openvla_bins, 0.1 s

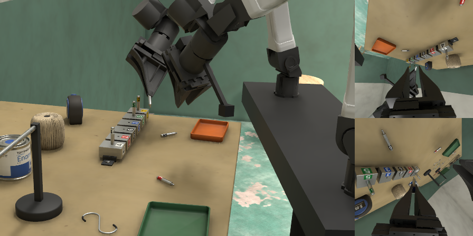R -61 -59 1246, -40 77 -50, 37 -36 -86, 7. L 14 -34 1121, -38 45 81, -82 25 -52, 24. Camera 461, 4 -95 -32

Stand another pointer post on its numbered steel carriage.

124 130 130 146 118 132 0 129 131 124 122 111 116 80
